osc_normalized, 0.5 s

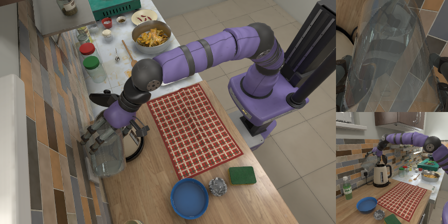R 798 126 283, 67 7 -74, 66 40 64, 101, tips 18 -60 148, 18 57 148, -18 62 149, -18 -64 148. Camera 686 411 825, -15 -47 -87, -92 38 -4

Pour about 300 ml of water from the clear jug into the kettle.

[0.000, 0.000, 0.000, 0.000, 0.000, 0.000, -0.37, 0.000, 0.000, 0.000, 0.000, 0.000, 0.000, -0.006, -0.001, 0.006, -0.006, -0.001, 0.006]
